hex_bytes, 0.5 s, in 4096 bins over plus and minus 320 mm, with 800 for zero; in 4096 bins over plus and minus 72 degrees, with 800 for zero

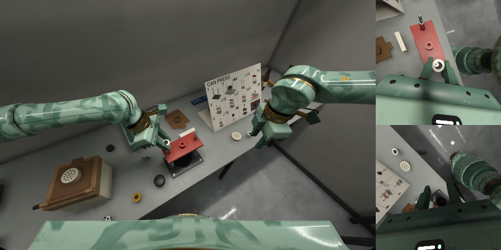R 237 379 237, 0 100 -1, -1 -1 -100, 39. L -79 414 244, 49 87 -1, -2 0 -100, 26. Base. Head 0 52. Camera 1427, 0 78 62, 100 0 0

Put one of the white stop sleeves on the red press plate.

800800800800800800A517B87FF880800800800FD0800800800800800
